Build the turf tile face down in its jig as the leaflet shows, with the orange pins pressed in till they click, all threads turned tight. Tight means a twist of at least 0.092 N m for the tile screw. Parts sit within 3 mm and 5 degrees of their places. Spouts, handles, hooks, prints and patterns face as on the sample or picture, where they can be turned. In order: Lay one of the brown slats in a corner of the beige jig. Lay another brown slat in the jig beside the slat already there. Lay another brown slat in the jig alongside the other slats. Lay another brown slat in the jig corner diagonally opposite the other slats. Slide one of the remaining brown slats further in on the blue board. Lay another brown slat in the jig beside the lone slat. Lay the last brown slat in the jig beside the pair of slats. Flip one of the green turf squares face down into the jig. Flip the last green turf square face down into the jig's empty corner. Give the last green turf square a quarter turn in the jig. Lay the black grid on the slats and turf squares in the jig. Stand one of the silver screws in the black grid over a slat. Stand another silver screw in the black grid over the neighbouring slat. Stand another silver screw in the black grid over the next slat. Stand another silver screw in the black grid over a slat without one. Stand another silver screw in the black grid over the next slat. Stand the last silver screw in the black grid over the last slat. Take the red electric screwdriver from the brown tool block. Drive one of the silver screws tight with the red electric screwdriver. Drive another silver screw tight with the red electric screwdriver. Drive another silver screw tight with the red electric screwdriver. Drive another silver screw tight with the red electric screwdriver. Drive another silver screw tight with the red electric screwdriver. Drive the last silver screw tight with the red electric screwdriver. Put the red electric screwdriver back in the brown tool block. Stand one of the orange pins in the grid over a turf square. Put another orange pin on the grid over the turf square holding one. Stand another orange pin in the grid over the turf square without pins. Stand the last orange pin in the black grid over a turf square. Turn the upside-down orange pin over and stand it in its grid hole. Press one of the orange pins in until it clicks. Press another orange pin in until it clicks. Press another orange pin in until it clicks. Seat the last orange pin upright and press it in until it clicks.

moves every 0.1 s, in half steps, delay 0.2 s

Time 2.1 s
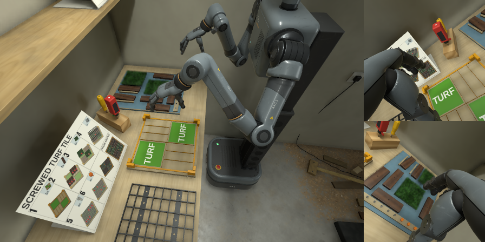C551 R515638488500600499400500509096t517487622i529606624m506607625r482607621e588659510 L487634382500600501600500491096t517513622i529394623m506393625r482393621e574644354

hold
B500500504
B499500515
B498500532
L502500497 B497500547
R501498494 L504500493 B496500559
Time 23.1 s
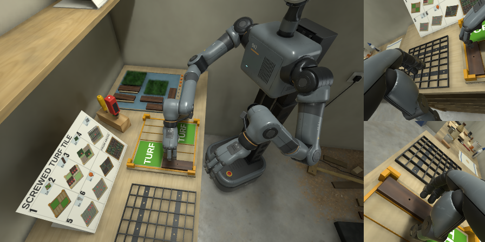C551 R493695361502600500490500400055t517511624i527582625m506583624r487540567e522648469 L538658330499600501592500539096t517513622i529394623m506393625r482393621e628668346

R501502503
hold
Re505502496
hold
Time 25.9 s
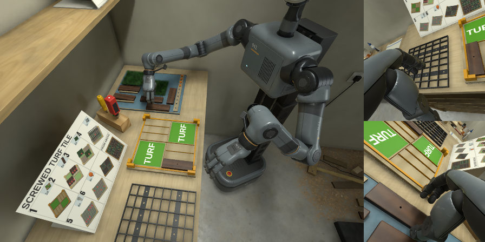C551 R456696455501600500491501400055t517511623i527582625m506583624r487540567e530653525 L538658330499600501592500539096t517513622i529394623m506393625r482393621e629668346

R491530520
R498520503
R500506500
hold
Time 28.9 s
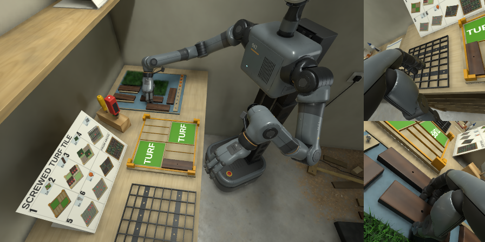C551 R451711470501600501491501400043t516517624i526576624m506576624r487540560e531654525 L538658330499600501592500539096t517513622i529394623m506393625r482393621e629668346

R524428451497500501500
R535436428495500501500
R542456411493500500500r500501499
R544480403494500499500
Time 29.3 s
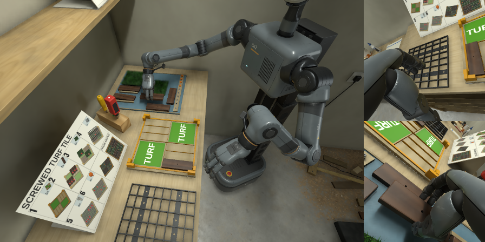C551 R454700464500600500490500400043t516517624i526576624m506576625r487541557e532653527 L538658330499600501592500539096t517513622i529394623m506393625r482393621e629668346

R544492400494500499500
R545498399493500500500
R546500400495500501500
R547500398495500501500
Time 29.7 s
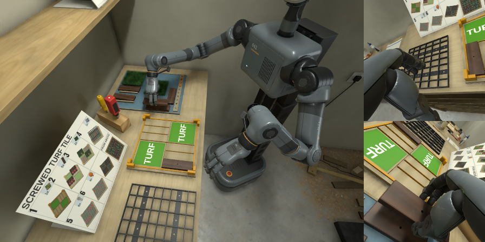C551 R463694443500600495490495401043t516517624i526576624m506576625r486542556e532657523 L538658330499600501592500539096t517513622i529394623m506393625r482393621e629668346

R546500397495500501500
R545500399493500500500
R545500401493500500500
R545500401495500501500
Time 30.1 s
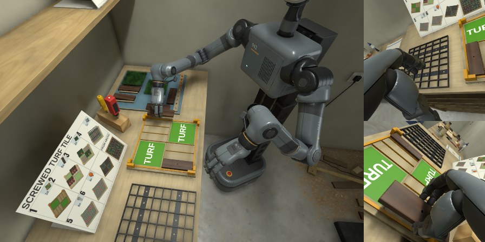C551 R473693421499600491490491401043t516517624i526576624m506576625r486542556e532661514 L538658330499600501592500539096t517513622i529394623m506393625r482393621e629668346

R546500400495500501500
R546498400493500500500
R546500400493500500500
R546502400495500501500
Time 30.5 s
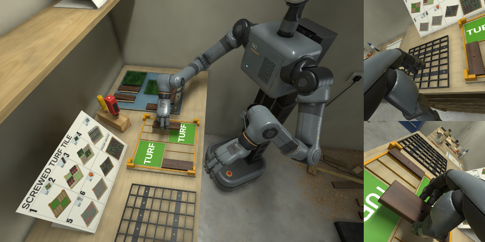C551 R483693399499599487490487401043t516517624i526576624m506576625r486542556e532664502 L538658330499600501592500539096t517513622i529394623m506393625r482393621e629668346

R545506401495500501500
R543516405495500501500
R539526416495500501500t502513498m500493498e509500445
R526534448495500501500e500496472
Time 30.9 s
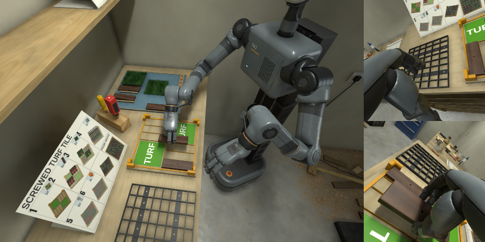C551 R493694377498599483491483402043t516517624i526576624m506576625r486542556e533665487 L538658329499600501592500539096t517513622i529394623m506393625r482393621e629668346

R509534480e499498495
R499522497
R499508502
hold
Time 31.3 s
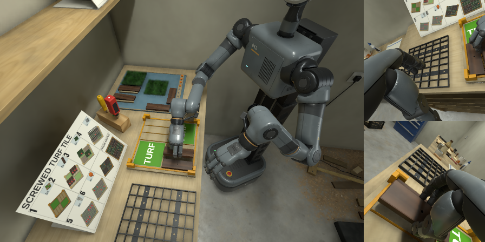C551 R499700364498598480491480402043t517517624i526576624m506576624r486542556e533664480 L538658329499600501592500539096t517513622i529394623m506393625r482393621e628668346

hold
R499508502
R499518502501498498500
R499520502
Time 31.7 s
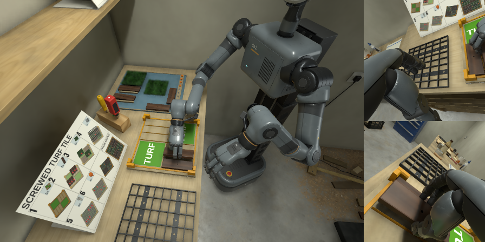C551 R499701364498598480491480402043t517517624i526576624m506576624r486542556e534665480 L538658329499600501592500539096t517513622i529394623m506393625r482393621e628668346

R500516500
R500514500
R500510500
hold
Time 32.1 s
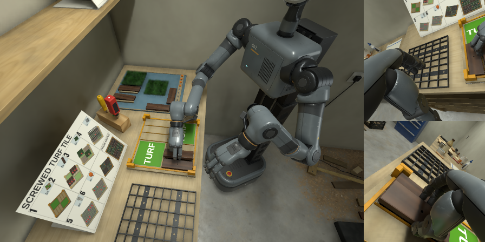C551 R498705364499598480492480402043t517517624i526576624m506576624r486542556e534665479 L538658330499600501592500539096t517513622i529394623m506393625r482393621e628668346

hold
hold
Rt500507499i500497500m500497499
Rt500499500i500499500m500499500
Ri500501500m500501500
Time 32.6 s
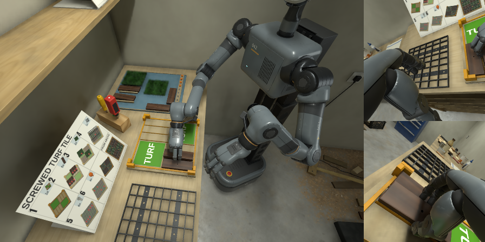C551 R498706364498598480492480402043t517517623i526577624m506576624r486542556e534665479 L538658330499600501592500539096t517513622i529394623m506393625r482393621e628668346

Rt500498500i500502500m500501500
Rt500498500i500502500m500502500
Rt500497500i500503500m500503500
Rt500496500i500504500m500505500r500499504
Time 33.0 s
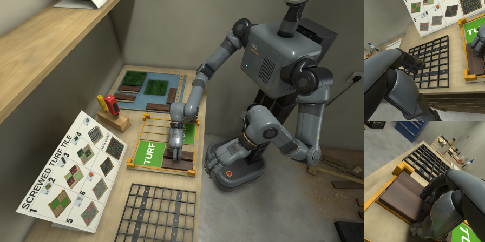C551 R498707364499598481492480402046t517515624i526578625m506578624r486542556e534665479 L538658329499600501592500539096t517513622i529394623m506393625r482393621e628668346

Ri500503500m500504500r500498506
R500500500m500502500r500498508
hold
Rr500500504
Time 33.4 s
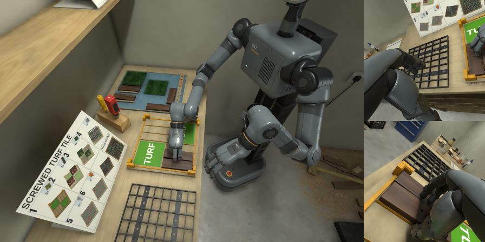C551 R498707364499598480492480402054t517512624i527582625m506582624r487541560e534665479 L538658330499600501592500539096t517513622i529394623m506393625r482393621e628668346

R502498501
R502496501r500500502
R500496500
hold
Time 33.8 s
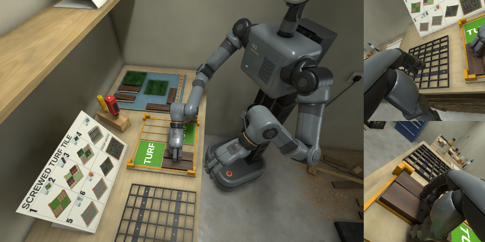C551 R498707364499598480492480402055t517511623i527582625m506583624r487540566e534665479 L538658329499600501592500539096t517513622i529394623m506393625r482393621e628668346

hold
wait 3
R502498501
hold
hold
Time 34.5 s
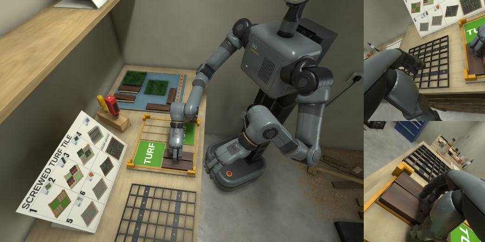C551 R498706364499598480492480402055t517511623i527582625m506583624r487540567e534665479 L538658329499600501592500539096t517513622i529394623m506393625r482393621e628668346

hold
R495488501503500499500
R485478505
R467482513507500500500
R450494522513500498500
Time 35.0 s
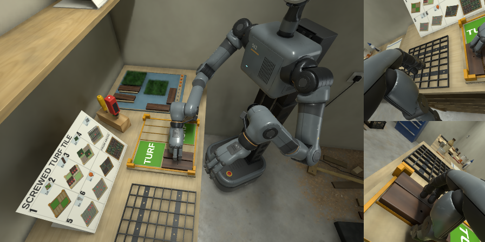C551 R498705365499598481492481402055t517511623i527582625m506583624r487540567e534665479 L538658329499600501592500539096t517513622i529394623m506393625r482393621e628668346

R438498527514500499500
R438500527516500500500
R439498525516500500500
R442500524514500499500
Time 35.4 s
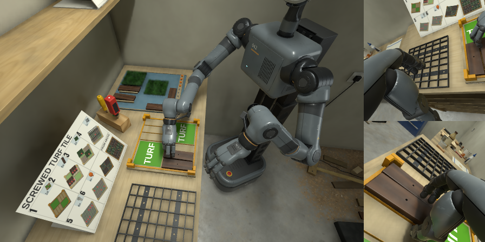C551 R490703368499599487492487401055t517511623i527582625m506583624r487540567e529659478 L538658330499600501592500539096t517513622i529394623m506393625r482393621e628668346

R457506519510500499500
R475514511507500500500
R490516506
R497514501
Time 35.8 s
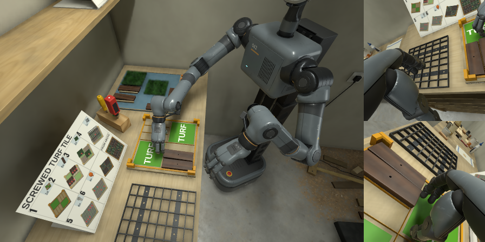C551 R476704374500600499492499400055t517511623i527582625m506583624r487540567e524652474 L538658329499600501592500539096t517513622i529394623m506393625r482393621e628668346

R502510501
R504504500
R507500500
hold
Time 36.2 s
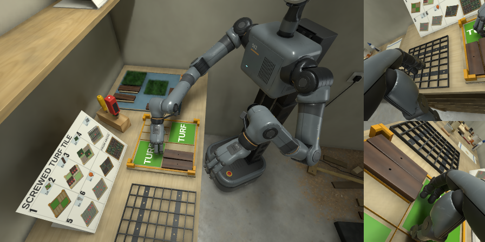C551 R475707375500600501492501400055t517511623i527582625m506583624r487540567e524652472 L538658329499600501592500539096t517513622i529394623m506393625r482393621e628668346

R504498500
R502494501
R498484499
R498474496
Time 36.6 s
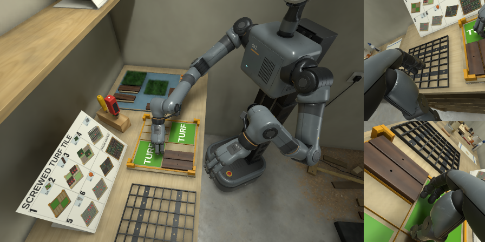C551 R476707375500600501492501400055t517511623i527582625m506583624r487540567e524652473 L538658329499600501592500539096t517513622i529394623m506393625r482393621e628668346

R520478486
R545486478
R560492472
R561494471
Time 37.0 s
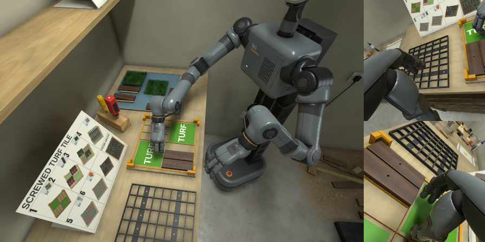C551 R477703374500600501492501400055t517511623i527582625m506583624r487540567e524652473 L538658330499600501592500539096t517513622i529394623m506393625r482393621e628668346

R561496471
R558494471e505504496
R548494477e495494501
R535496483e496494500
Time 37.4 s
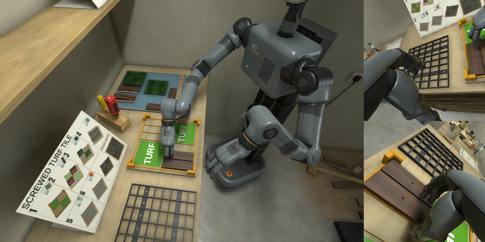C551 R490701367500600501492501400055t517511623i527582625m506583624r487540567e527655472 L538658329499600501592500539096t517513622i529394623m506393625r482393621e628668346

R519498490
R506498497
hold
hold
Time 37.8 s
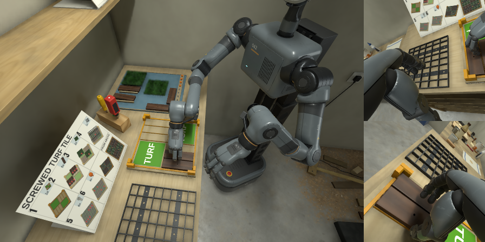C551 R498700364500600501492501400055t517511623i527582625m506583624r487540567e527655472 L538658329499600501592500539096t517513622i529394623m506393625r482393621e628668346

R497484505
R494472515
R483476546500502500500
R468488579
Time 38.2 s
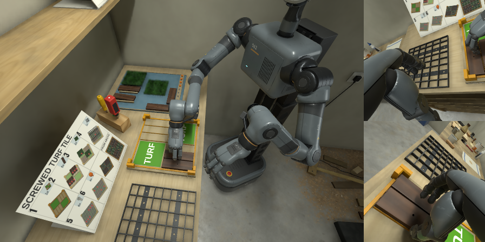C551 R498698364500600500492500400055t517511623i527582625m506583624r487540567e526654472 L538658329499600501592500539096t517513622i529394623m506393625r482393621e628668346

R462496598
R459498603
R460500602
R461500600501500498500
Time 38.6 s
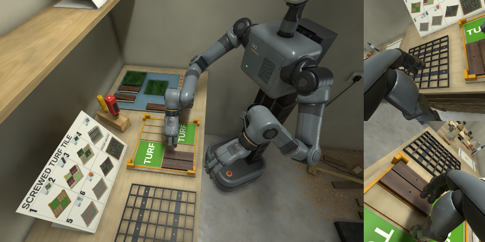C551 R492696381500600500491500400055t517511623i527582625m506583624r487540567e524656485 L538658330499600501592500539096t517513622i529394623m506393625r482393621e628668346

R461500600501502498500
R458500601
R458500601
R460500602
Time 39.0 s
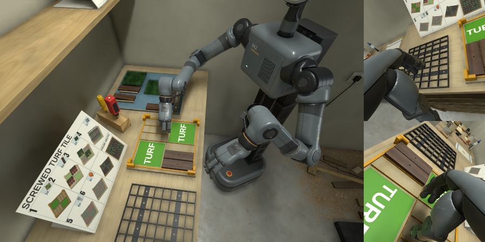C551 R483696403500600500490500401055t517511623i527582625m506583624r487540567e525656503 L538658329499600501592500539096t517513622i529394623m506393625r482393621e628668346

R461500600
R461500600
R461500600
R461504600500502500500
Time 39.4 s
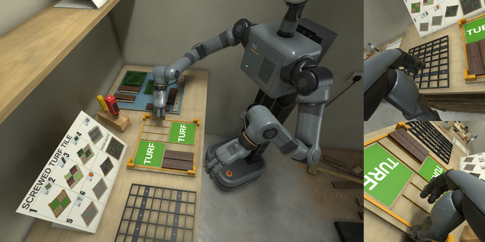C551 R475696422501600500490500401055t517511623i527582625m506583624r487540567e527654518 L538658330499600501592500539096t517513622i529394623m506393625r482393621e628668346

R461512595
R464522586
R478530554
R491532523
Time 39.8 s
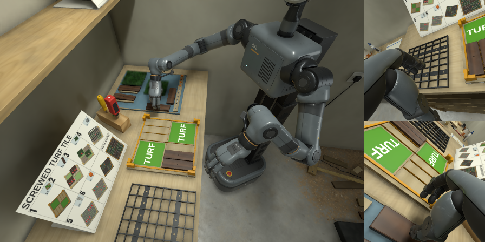C551 R465698446501600500489500401055t517511623i527582625m506583624r487540567e531651529 L538658330499600501592500539096t517513622i529394623m506393625r482393621e628668346

R498522503
hold
hold
hold
